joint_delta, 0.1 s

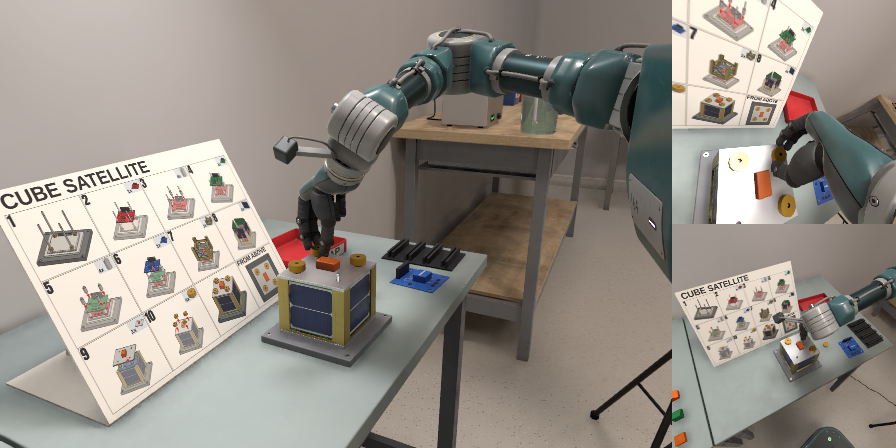R joints 101 39 -107 117 62 -98 125, 512 -134 127, 1 1 -100, 68 -73 0, 24, tips 16 28 124, 24 67 126, 6 67 126, -10 41 59, -22 41 53. Torso joints 631. Base. Camera 269 620 420, 26 -91 -31, -96 -27 -1

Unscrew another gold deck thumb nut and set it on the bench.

R515431479416622433685499t499499501i500497500m500498500r500500505l501499504 T499 B500500500
